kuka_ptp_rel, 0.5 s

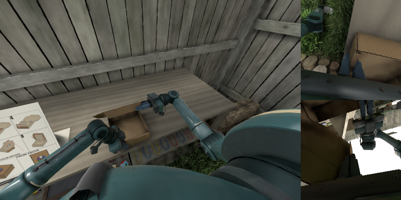R joints 21 21 -9 78 113 -87 -81, 472 -119 1003, 0 100 1, -100 0 5, 2. L joints 42 23 -69 99 55 -76 -25, 384 -10 851, -1 -35 -94, 100 0 -1, 9. Torso joints 475. Base. Camera 105 -32 1408, 67 -29 -69, -39 -92 0

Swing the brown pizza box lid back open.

R: PTP_REL {A1 -0.04, A2 -0.91, A3 0.88, A4 -0.85, A5 -0.94, A6 -0.80, A7 -9.37}
R: GRIP(0.2)
L: PTP_REL {A1 0.04, A2 -0.12, A3 -0.01, A4 -0.12, A5 0.11, A6 -0.12, A7 -0.02}
L: GRIP(0.0)
